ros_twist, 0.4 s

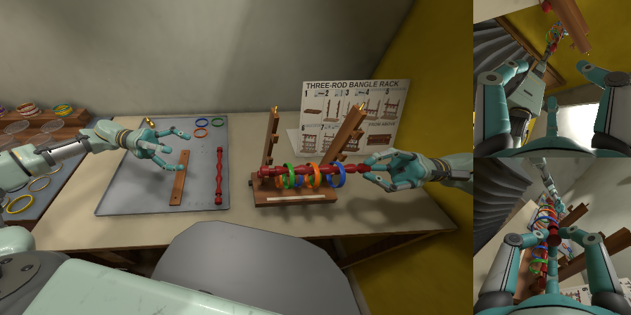R 421 -244 219, -23 97 4, 94 21 26, 19, tips 0 -14 146, 16 10 146, -16 10 145. L 389 245 211, -9 -100 0, 98 -9 19, 86, tips 0 51 147, 44 -25 147, -44 -26 147. Base. Head 12 48. Camera 102 16 552, 65 14 -75, 21 -98 0

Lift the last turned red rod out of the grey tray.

right_twist: {linear: {x: 0.068, y: -0.004, z: -0.011}, angular: {x: 0.01, y: -0.01, z: 0.04}}
right_gripper: {position: 0.004}
right_thumb: {thumb_x: 0.000, thumb_y: 0.000, thumb_z: 0.000}
right_index: {index_x: 0.000, index_y: 0.000, index_z: 0.000}
right_middle: {middle_x: 0.000, middle_y: 0.000, middle_z: 0.000}
left_twist: {linear: {x: 0.000, y: 0.000, z: 0.000}, angular: {x: 0.00, y: 0.00, z: 0.00}}
left_gripper: {position: 0.086}
left_thumb: {thumb_x: 0.000, thumb_y: 0.000, thumb_z: 0.000}
left_index: {index_x: 0.000, index_y: 0.000, index_z: 0.000}
left_middle: {middle_x: 0.000, middle_y: 0.000, middle_z: 0.000}
cmd_vel: {linear: {x: 0.000, y: 0.000}, angular: {z: 0.000}}
head: {pan: 0.00, tilt: 0.00}
